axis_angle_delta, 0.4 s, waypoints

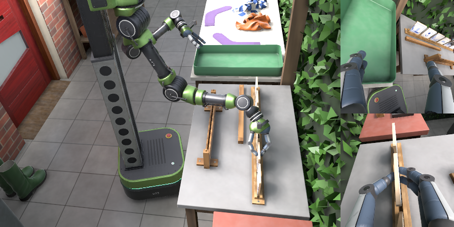R 542 -662 91, -22 -75 -63, -96 29 0, 3, tips 0 -10 145, 12 10 146, -12 10 147. L 429 142 192, 60 -51 -62, -33 -86 38, 126, tips 0 75 145, 12 -74 147, -12 -74 147. Base. Camera 168 -1556 1220, 1 74 -67, 99 -11 -11

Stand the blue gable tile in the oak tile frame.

right position: -0.5 0.4 3.3; gripper: 0.0; thumb: 0.0 2.0 -1.1; index: 0.0 -1.6 -0.8; middle: 0.0 -1.5 -0.8
left position: 0.0 0.0 0.0; rotation: -1.00 -0.05 -0.03 0.1
base: 0.0 0.0 0.0
